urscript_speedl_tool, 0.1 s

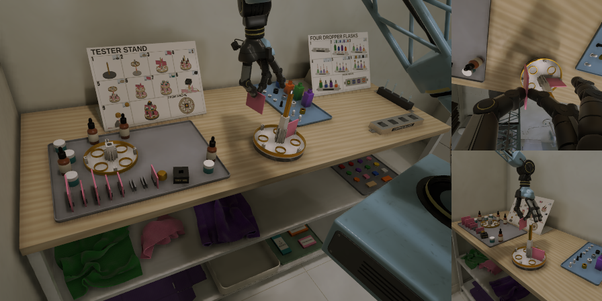R 153 456 966, 19 98 -6, 75 -10 66, 0, tips 0 -13 175, 30 95 176, 0 9 177, -30 98 175. Camera 684, 6 60 80, 99 -10 0

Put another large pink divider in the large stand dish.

speedl(in_tool([-0.001, 0.141, 0.097, 0.00, 0.00, 0.00]), a=5)
rq_move(255)
set_thumb([0.000, 0.000, 0.000])
set_index([0.000, 0.000, 0.000])
set_middle([0.000, 0.000, 0.000])
set_ring([0.000, 0.000, 0.000])
